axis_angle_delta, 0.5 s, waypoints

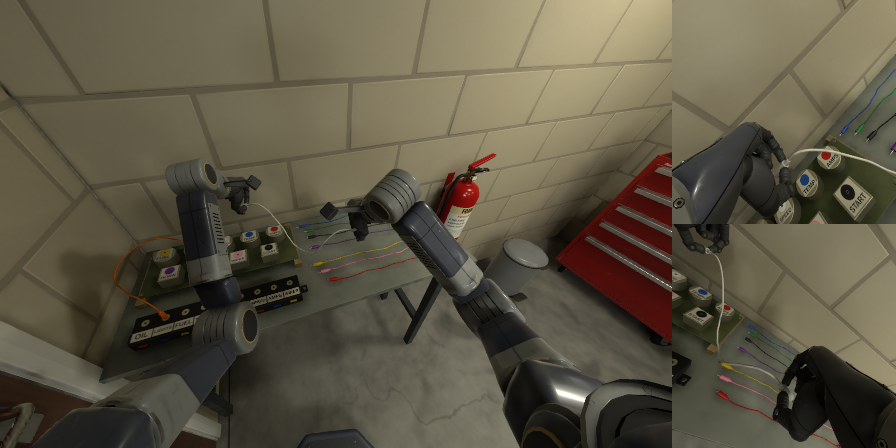R 537 -94 222, 7 0 -100, 99 14 7, 1, tips 17 34 106, 19 57 108, 7 44 65, -10 41 58, -21 40 52. L 673 217 221, 17 0 -98, -98 5 -17, 1, tips 17 -34 106, 18 -57 108, 6 -44 64, -10 -42 58, -22 -41 53. Base. Camera 119 -7 626, 75 -6 -66, -8 -100 0

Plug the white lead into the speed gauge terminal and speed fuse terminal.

right position: -2.0 17.7 -1.7; rotation: 0.99 0.11 0.00 31.4; gripper: 0.0; thumb: 0.1 0.2 -0.1; index: 0.0 -0.3 -0.2; middle: 0.0 0.0 0.0; ring: 0.0 0.0 0.0; little: 0.0 0.0 0.0
left position: 2.1 6.4 -2.1; rotation: -0.98 0.05 0.18 31.4; gripper: 0.0; thumb: 0.1 -0.4 -0.2; index: 0.0 0.4 -0.2; middle: 0.0 0.0 0.0; ring: 0.0 0.1 0.0; little: 0.0 0.0 0.1
base: 0.0 0.0 0.0
